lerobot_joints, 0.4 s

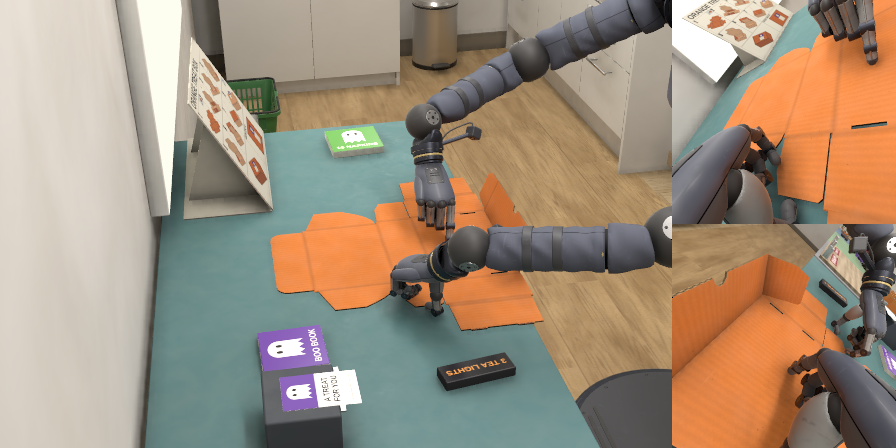R joints 56 23 -69 63 94 -64 -68, 565 -67 13, 1 0 -100, -7 100 0, 72, tips 15 -12 122, 15 105 124, 6 44 74, -10 40 66, -22 39 60. L joints 46 27 -48 59 80 -48 -46, 653 163 -1, 9 -11 -99, -61 78 -14, 25, tips 16 -19 106, 16 -75 108, 7 -43 74, -10 -40 67, -22 -39 60. Torso joints 745. Base. Camera 875 1506 952, -5 -87 -50, -100 8 -4
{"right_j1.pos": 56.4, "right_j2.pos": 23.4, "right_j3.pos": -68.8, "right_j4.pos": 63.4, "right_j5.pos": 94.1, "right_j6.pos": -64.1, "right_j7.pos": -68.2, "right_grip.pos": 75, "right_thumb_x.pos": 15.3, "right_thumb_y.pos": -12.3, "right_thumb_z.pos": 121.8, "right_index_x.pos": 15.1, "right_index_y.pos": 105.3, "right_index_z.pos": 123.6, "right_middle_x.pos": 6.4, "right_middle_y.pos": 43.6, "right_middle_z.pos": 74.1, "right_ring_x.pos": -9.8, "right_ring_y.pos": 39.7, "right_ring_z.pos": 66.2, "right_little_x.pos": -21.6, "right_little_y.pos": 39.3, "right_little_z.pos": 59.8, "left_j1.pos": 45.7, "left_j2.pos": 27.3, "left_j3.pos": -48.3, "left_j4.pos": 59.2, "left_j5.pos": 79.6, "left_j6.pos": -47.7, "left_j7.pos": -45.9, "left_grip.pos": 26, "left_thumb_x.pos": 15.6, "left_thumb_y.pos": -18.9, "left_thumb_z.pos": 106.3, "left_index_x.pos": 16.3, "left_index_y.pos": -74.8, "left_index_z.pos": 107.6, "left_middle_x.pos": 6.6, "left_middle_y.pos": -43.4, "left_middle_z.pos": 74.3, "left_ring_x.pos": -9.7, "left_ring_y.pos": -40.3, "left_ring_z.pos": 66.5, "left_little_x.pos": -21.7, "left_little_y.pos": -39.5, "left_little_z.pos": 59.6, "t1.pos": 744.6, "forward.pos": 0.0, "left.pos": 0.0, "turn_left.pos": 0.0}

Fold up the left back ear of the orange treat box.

{"right_j1.pos": 55.3, "right_j2.pos": 22.9, "right_j3.pos": -69.0, "right_j4.pos": 61.2, "right_j5.pos": 94.2, "right_j6.pos": -63.7, "right_j7.pos": -69.8, "right_grip.pos": 59, "right_thumb_x.pos": 18.0, "right_thumb_y.pos": -8.6, "right_thumb_z.pos": 122.6, "right_index_x.pos": 16.2, "right_index_y.pos": 91.0, "right_index_z.pos": 126.9, "right_middle_x.pos": 6.4, "right_middle_y.pos": 43.5, "right_middle_z.pos": 74.8, "right_ring_x.pos": -9.7, "right_ring_y.pos": 39.6, "right_ring_z.pos": 66.3, "right_little_x.pos": -21.5, "right_little_y.pos": 39.3, "right_little_z.pos": 59.7, "left_j1.pos": 46.6, "left_j2.pos": 26.3, "left_j3.pos": -49.0, "left_j4.pos": 59.3, "left_j5.pos": 78.1, "left_j6.pos": -48.0, "left_j7.pos": -43.8, "left_grip.pos": 27, "left_thumb_x.pos": 16.1, "left_thumb_y.pos": -18.9, "left_thumb_z.pos": 106.4, "left_index_x.pos": 16.1, "left_index_y.pos": -74.9, "left_index_z.pos": 107.7, "left_middle_x.pos": 6.4, "left_middle_y.pos": -43.4, "left_middle_z.pos": 74.6, "left_ring_x.pos": -9.7, "left_ring_y.pos": -40.3, "left_ring_z.pos": 66.7, "left_little_x.pos": -21.5, "left_little_y.pos": -39.5, "left_little_z.pos": 59.5, "t1.pos": 743.4, "forward.pos": -0.1, "left.pos": 0.0, "turn_left.pos": 0.0}
